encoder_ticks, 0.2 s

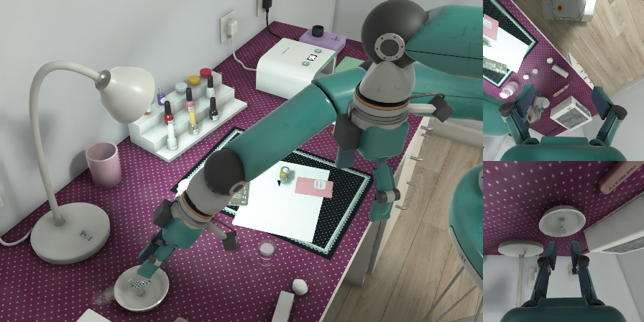R joints -3 69 48 -40 29 36, 799 -169 90, 62 -1 -79, 16 98 11, 24. L joints -36 42 64 -16 86 39, 495 -35 316, 0 0 -100, 0 100 0, 96. Torso joints 507. Camera 780 390 777, -20 -74 -65, -97 25 1
2017,2834,2597,1598,2379,2460,24,1643,2529,2780,1864,3022,2487,96,507

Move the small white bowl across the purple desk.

2016,2831,2590,1631,2426,2610,24,1642,2528,2781,1864,3022,2487,96,507
